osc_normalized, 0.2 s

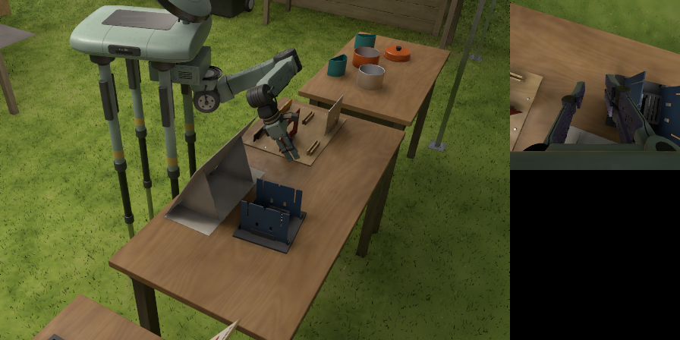R 613 -313 203, 52 0 -86, -2 -100 -2, 34. Base. Camera 662 -1733 1183, -10 79 -60, 99 15 3

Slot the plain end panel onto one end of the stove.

[0.094, 0.292, 0.009, 0.000, 0.002, 0.169, 0.43, 0.000, 0.000, 0.000]
